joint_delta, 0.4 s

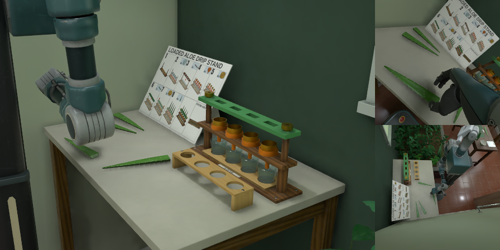R joints 5 1 -93 98 -31 -88 76, 164 210 63, 0 -1 -100, 96 27 0, 41, tips 15 19 125, 24 75 126, 6 75 125, -10 40 66, -22 39 60. Torso joints 900. Base. Camera -161 -1105 595, 44 83 -35, 89 -46 1

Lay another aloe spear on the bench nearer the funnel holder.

R485486500451483519533500t500500500i500500500m500500500r500500499l501500500 B500500500
